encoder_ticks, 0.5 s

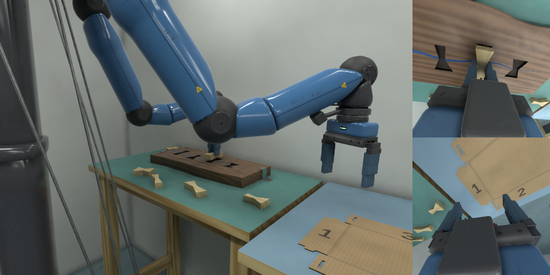R joints 16 26 88 0 -114 -16, 560 -353 159, 0 0 -100, 0 -100 0, 94. L joints 5 16 88 0 -104 18, 532 255 77, 0 0 -100, 39 -92 0, 21. Torso joints 791. Base. Camera 15 -753 352, 42 89 -18, 90 -43 1
2230,2348,3045,2049,751,1866,94,2105,2232,3052,2050,861,2255,21,791,0,0,2048

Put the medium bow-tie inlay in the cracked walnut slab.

2230,2348,3045,2049,751,1866,94,2104,2230,3042,2050,873,2256,0,791,0,0,2048
